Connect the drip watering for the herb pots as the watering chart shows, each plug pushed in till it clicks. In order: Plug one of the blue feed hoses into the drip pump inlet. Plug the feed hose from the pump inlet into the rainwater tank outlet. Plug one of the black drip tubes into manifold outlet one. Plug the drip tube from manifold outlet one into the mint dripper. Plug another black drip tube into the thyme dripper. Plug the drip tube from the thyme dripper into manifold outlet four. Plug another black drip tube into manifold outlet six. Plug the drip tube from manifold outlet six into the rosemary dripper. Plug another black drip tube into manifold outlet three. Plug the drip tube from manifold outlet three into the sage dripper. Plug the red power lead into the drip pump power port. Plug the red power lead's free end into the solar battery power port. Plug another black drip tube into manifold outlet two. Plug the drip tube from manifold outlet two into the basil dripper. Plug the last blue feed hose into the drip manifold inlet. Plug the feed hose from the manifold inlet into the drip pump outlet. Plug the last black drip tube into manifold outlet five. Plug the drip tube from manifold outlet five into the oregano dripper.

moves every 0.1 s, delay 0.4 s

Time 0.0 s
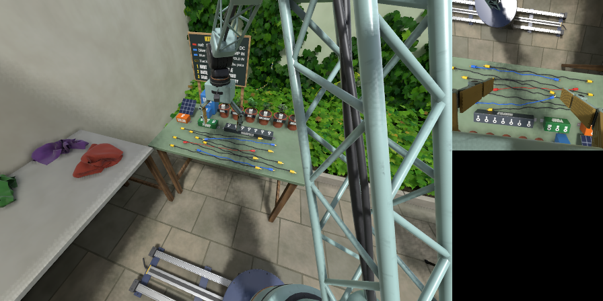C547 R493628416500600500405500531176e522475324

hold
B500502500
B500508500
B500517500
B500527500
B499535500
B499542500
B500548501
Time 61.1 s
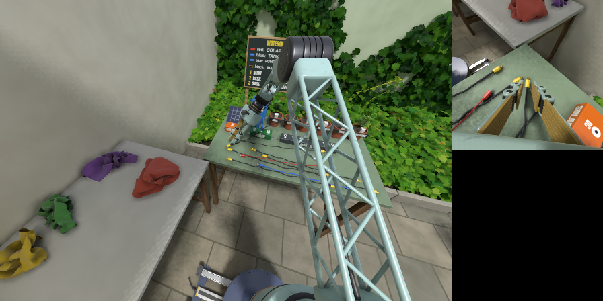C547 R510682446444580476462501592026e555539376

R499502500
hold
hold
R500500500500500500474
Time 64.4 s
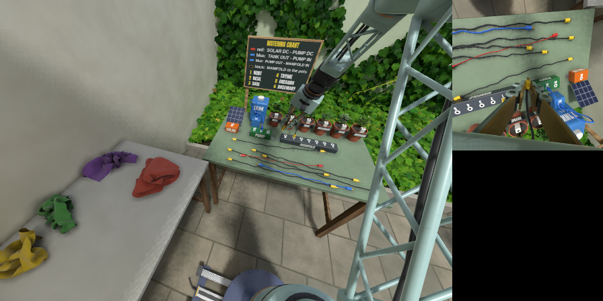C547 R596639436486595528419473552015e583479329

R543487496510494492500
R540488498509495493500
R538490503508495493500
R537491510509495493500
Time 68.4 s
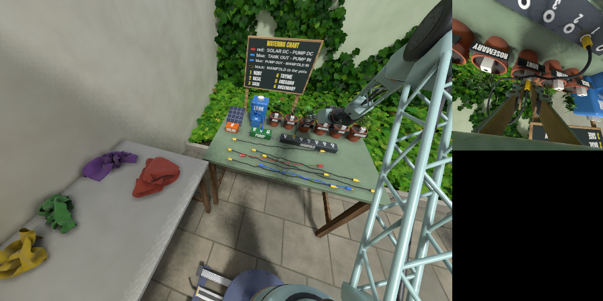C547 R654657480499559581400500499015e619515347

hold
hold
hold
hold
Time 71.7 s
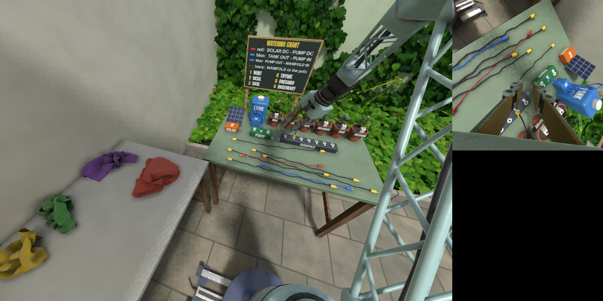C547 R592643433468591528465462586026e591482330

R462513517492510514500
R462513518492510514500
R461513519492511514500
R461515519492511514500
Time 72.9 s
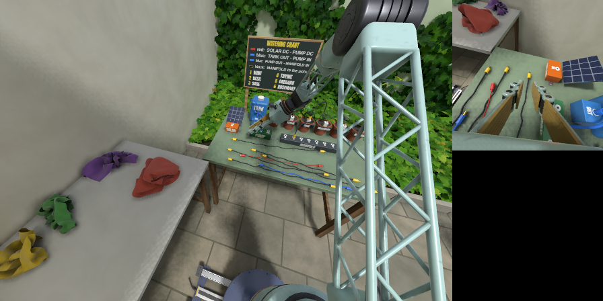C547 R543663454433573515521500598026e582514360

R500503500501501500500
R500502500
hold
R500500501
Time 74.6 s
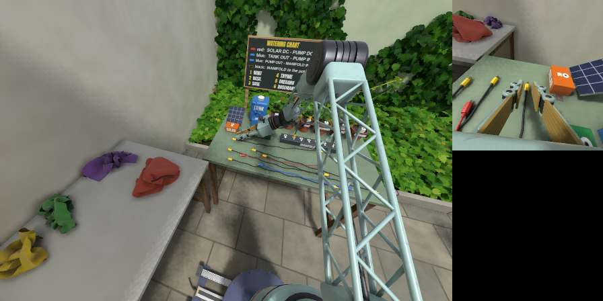C547 R522684460419555520524500597026e578543375

hold
hold
R500500500500500500474
hold
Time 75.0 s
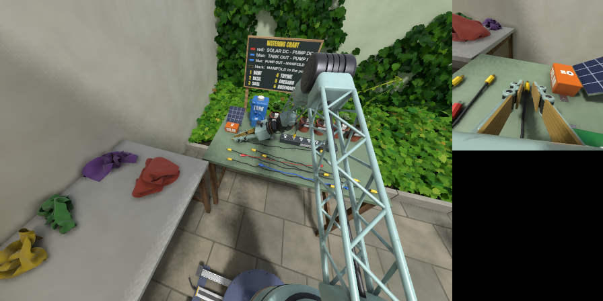C547 R520689461418553521524500597026e578547377

hold
hold
hold
hold
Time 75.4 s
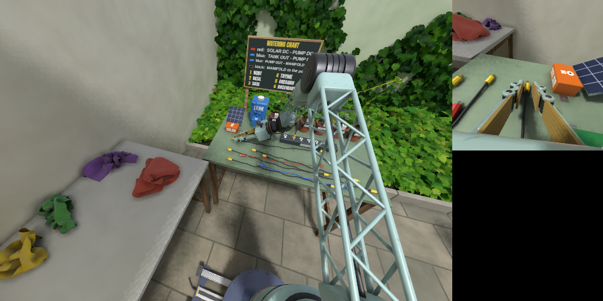C547 R520689461418553521524500597022e578547377

R501488500500500498500
R503475501501499497500
R510462499501496493500
R519458498502494490500
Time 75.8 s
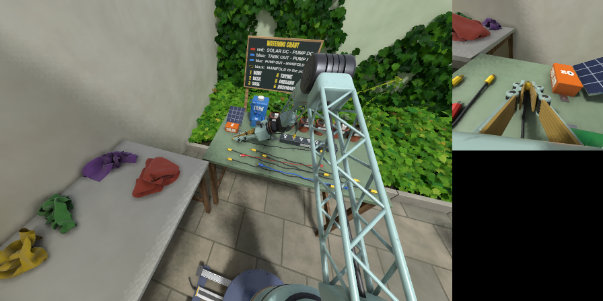C547 R520689461418553521524500597014e578547377

R530459494502493488500
R538464493502494486500
R543471491502493486500
R545474490502492485500
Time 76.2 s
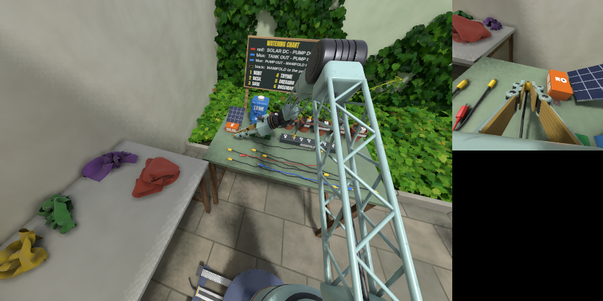C547 R524675460422559520521495598014e578533371

R545476490502492485500
R545476490502493484500
R545476490502493484500
R544476489502492483500
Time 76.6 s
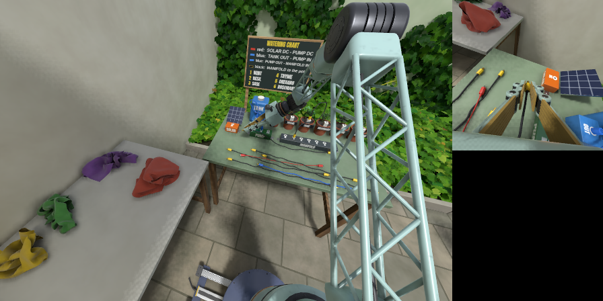C547 R540662457431571517512488599014e581519364

R544477490503492483500
R544476489503492482500
R544477489502492482500
R543477488502492482500
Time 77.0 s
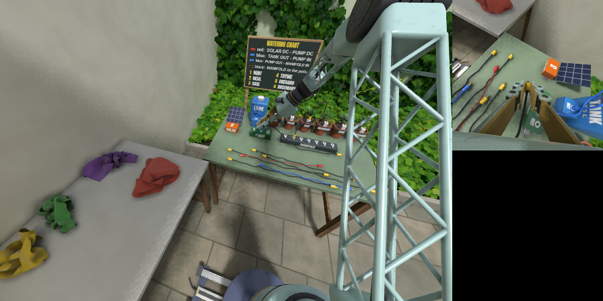C547 R558652453445583515499482598014e584506355

R544478488503493482500
R544478488503493482500
R543478490503492481500
R543479493502492481500
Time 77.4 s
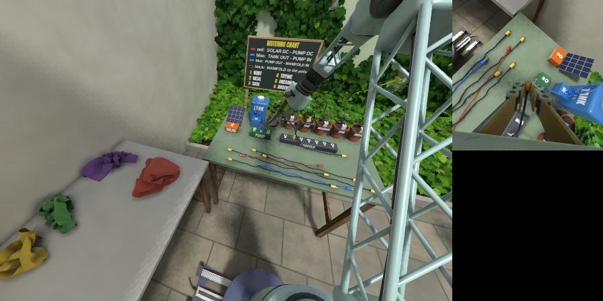C547 R579640447467593515481478596014e584492343

R543481502502493482500
R542485513503493482500
R535491527503493482500
R527495538504494482500
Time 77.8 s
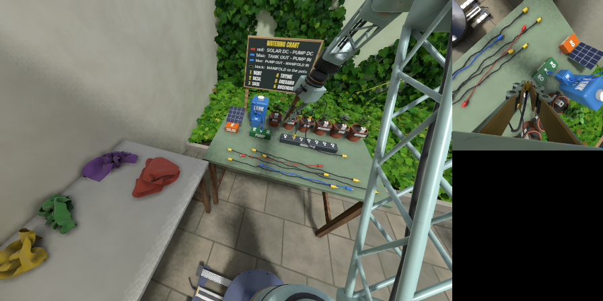C547 R595632443485597518466478592014e583484335

R519501546504494482500
R514503549505494483500
R512506550506494483500
R512510549506494484500
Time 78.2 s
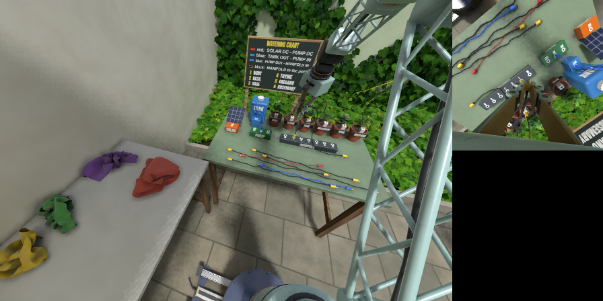C547 R613626453507597522451484586014e581484336

R512517547506494484500
R510525544506494485500
R507536535506494486500
R505542524506495488500
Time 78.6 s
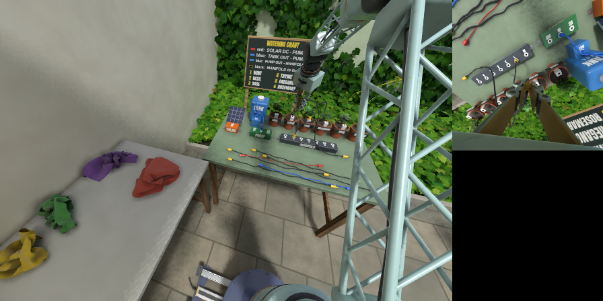C547 R618628471523594526442492581014e578493345

R503536514
R502525507503498497500
R502514502
R501509501500500500500
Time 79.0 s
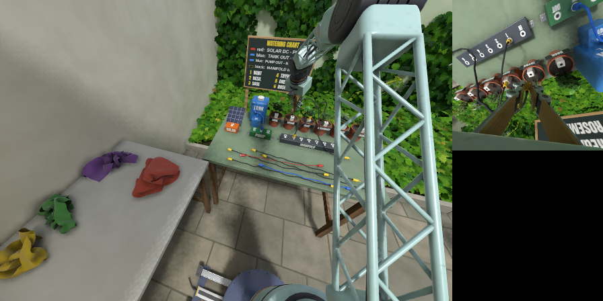C547 R621640488537587533434499576014e575507357

R501505501
hold
hold
R500501500
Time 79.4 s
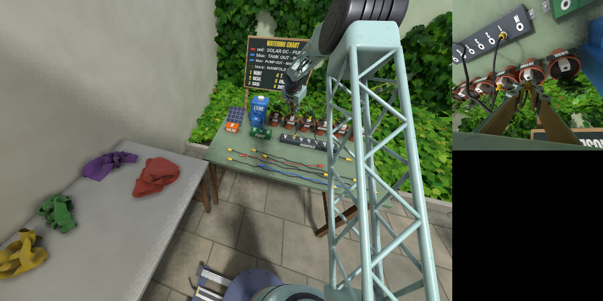C547 R622650491540584537433500574014e574514362

hold
hold
hold
hold
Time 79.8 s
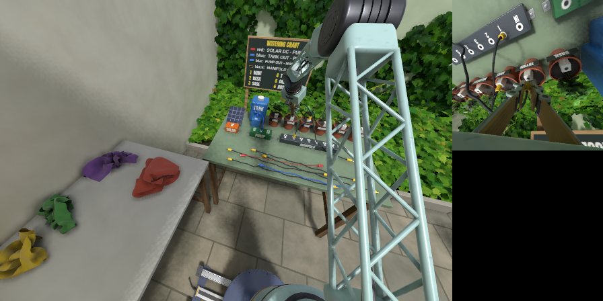C547 R622650491540584536433500574014e574515362

R500503500
R499506499
R499509500
R500509500
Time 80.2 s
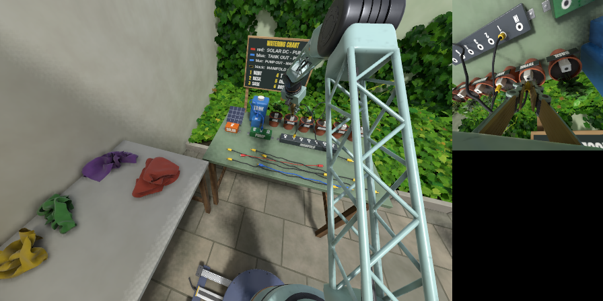C547 R622650491540584536433500574014e574515362

R500509500
R500509500
R500509500
R500509500
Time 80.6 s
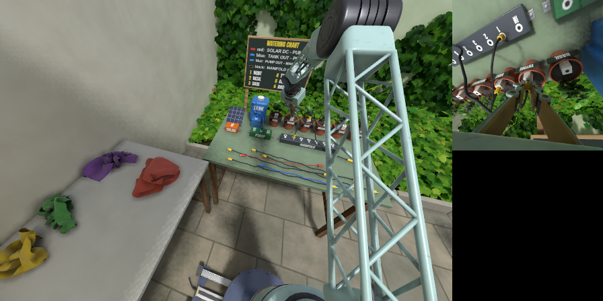C547 R622653491540584536433500574014e574517363

R500509500
R500510501
hold
R500506500
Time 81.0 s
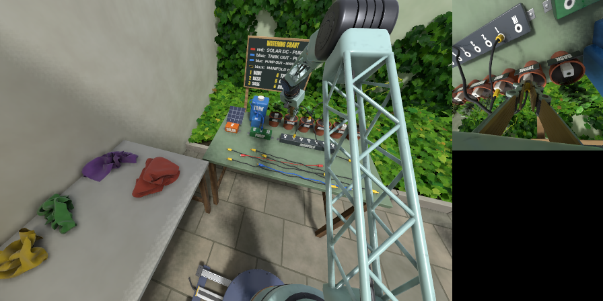C547 R622655491541584537433500574014e574518364

hold
hold
R500504500
R500501500499500501514
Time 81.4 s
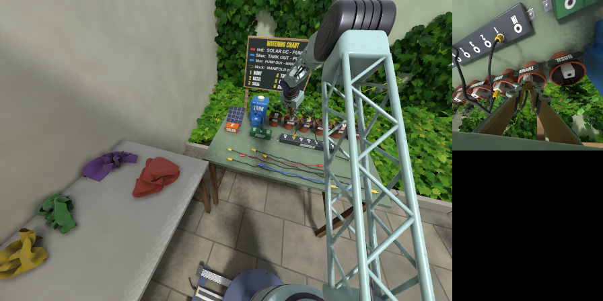C547 R622656491541584537433500574014e573518364

R500501500499500501511
hold
hold
hold
hold
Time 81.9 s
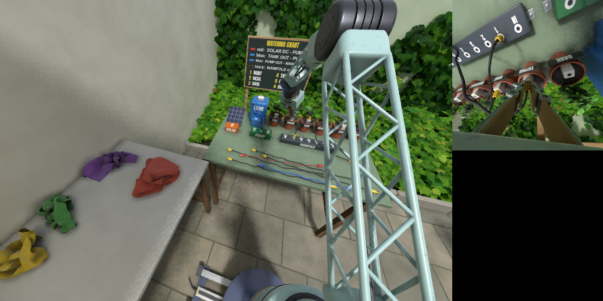C547 R622656491541584536433500574015e574518364

hold
hold
R496488496
R491476490500499500500
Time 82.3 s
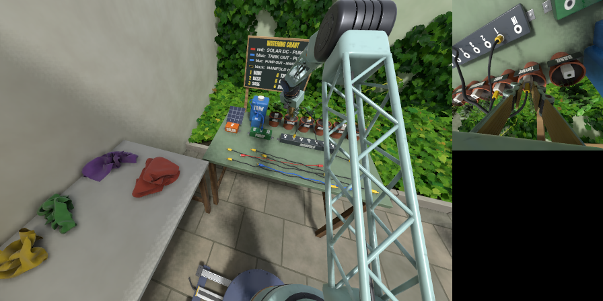C547 R622657491540584536433500574026e574518364

R485465480496494500500
R484466471492490499500
R484471463489488499500
R484477457488486500500
R486485455487486500500
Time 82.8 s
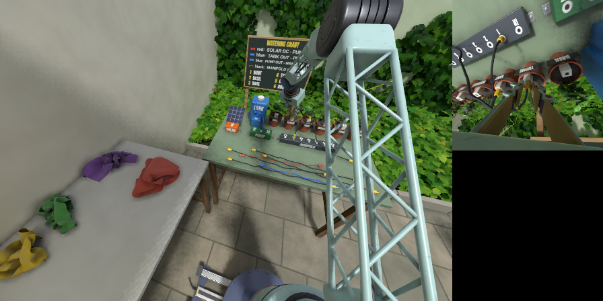C547 R619649488540584537432500573026e572510359

R487487455486486500500
R488489457486486500500
R490491457486486500500
R493492457486486500500
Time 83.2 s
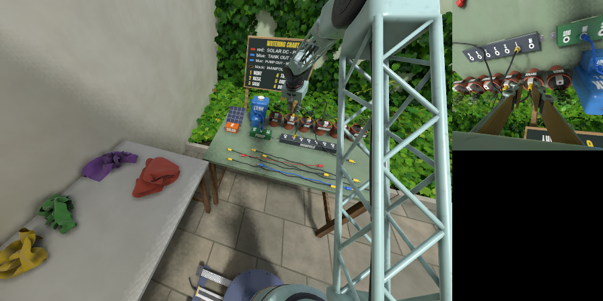C547 R613639474536587533420510560026e570497350

R497494458486486500500
R505498459485486500500
R513500462486486500500
R522504466486486500500
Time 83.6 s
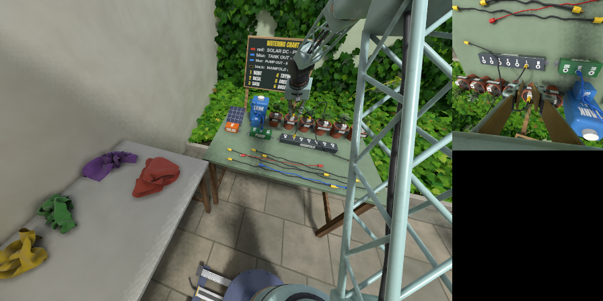C547 R608633453531592525409521536026e569483337

R527506470486486500500
R532508475486486499500
R535510480487486499500
R537510482487487499500
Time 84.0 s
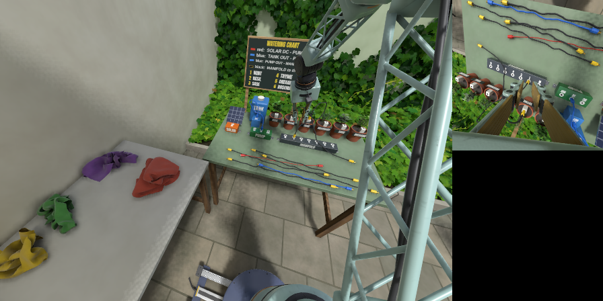C547 R611632436528595515404527511026e573479331

R538511484488487499500
R538511486488486498500
R539511488488485498500
R540511491488486498500
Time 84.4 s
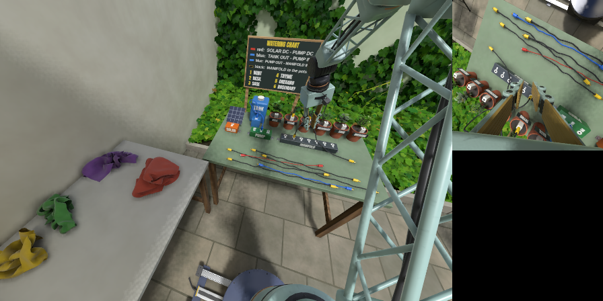C547 R625635426527596504405527485026e581481333

R541512492489486497500
R542512495489486497500
R543511498489486497500
R545513500489485497500
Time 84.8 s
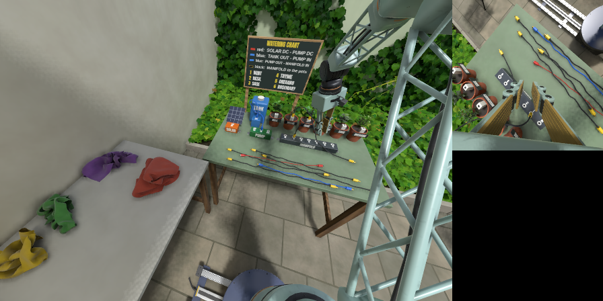C547 R642640420528596493411523460026e590488337

R545512501489485497500
R547514503489485497500
R547517503490485497500
R546523501490486497500
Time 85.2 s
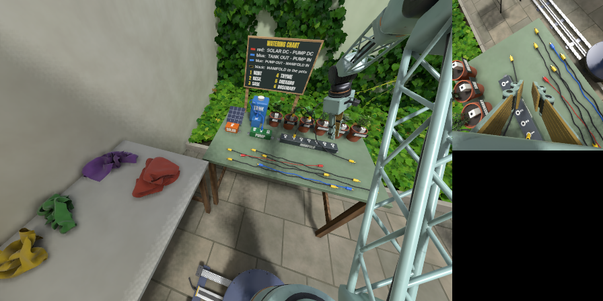C547 R660644418532593484422516439026e600498343

R541527500491487496500
R528528500494491496500
R513522498498495497500
R504514499
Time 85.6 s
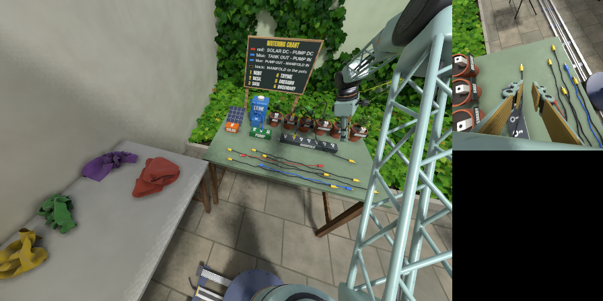C547 R680651419537590476438505422026e610512350

R501509500
R500504500
R500503500
hold
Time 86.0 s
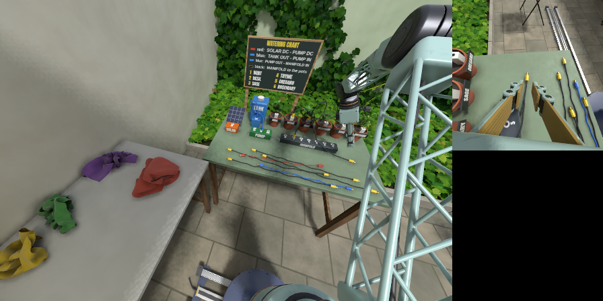C547 R691661418541587473447499415026e614521353

hold
hold
R505510497499500498500
R511521493498499497500
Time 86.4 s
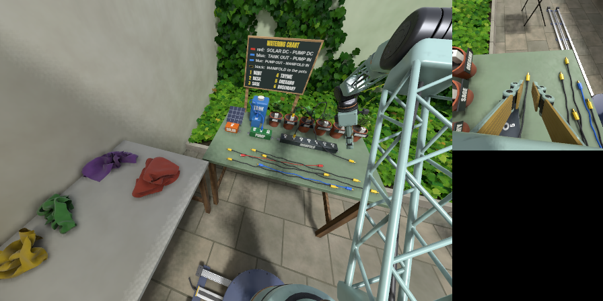C547 R691663418542587474447500415026e614521354

R516533489497498495500
R518536487497498493500
R516536489497497493500
R513532491497497494500
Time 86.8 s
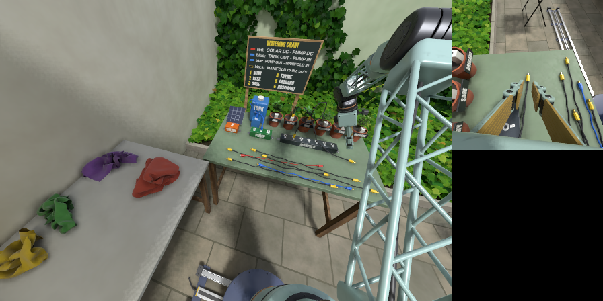C547 R692666417544586473448500415026e615524355

R508524493
R505518496
R503511498500500499500
R502506500
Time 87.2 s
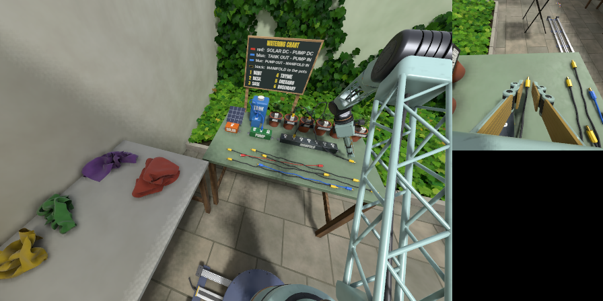C547 R699681412551581470450500413026e618534359

hold
hold
R500500500500499500474
hold
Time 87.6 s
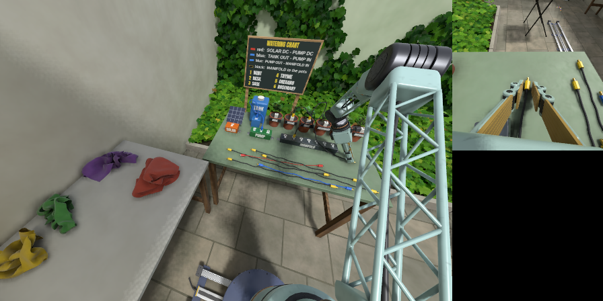C547 R701688411553579470451500413026e619539361

hold
hold
hold
hold
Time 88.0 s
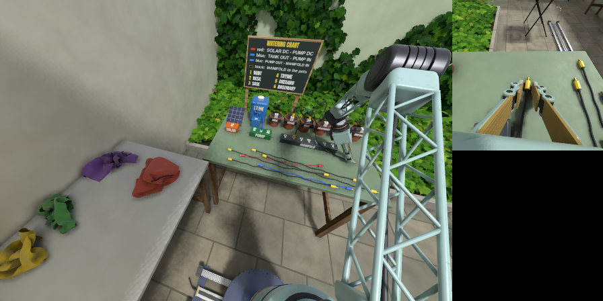C547 R702688411554579470451500413020e619539361

R498489501502501501500
R496478502505503503500
R488472505509505507500
R481474507512506511500
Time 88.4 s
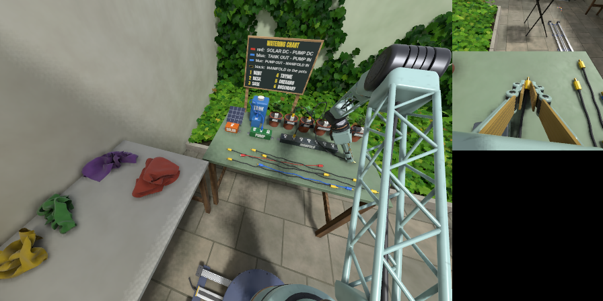C547 R702688411554579470451500413015e619539360

R477478507514507512500
R476482507515507512500
R476486507514507513500
R476487506514507513500
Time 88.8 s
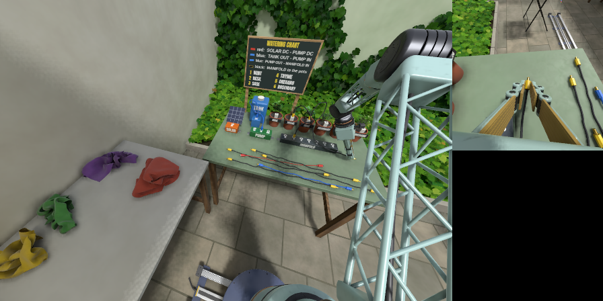C547 R697678413546585477446506416015e618526354

R477489505515507513500
R478490505515507513500
R478490505515507514500
R478491505515507514500
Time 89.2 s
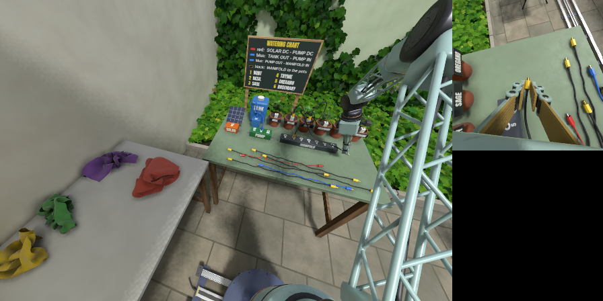C547 R686672416531595492436514424015e618512346

R479491503515507513500
R480491503515506513500
R482492503514506512500
R484494503512505511500
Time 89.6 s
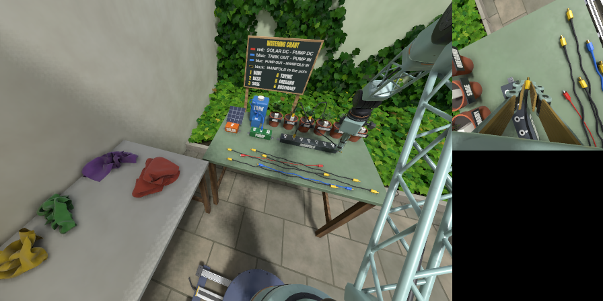C547 R677668418516598510426519435015e620502337

R485494503511504510500
R485494503511504509500
R487495504511505509500
R487496505510504509500
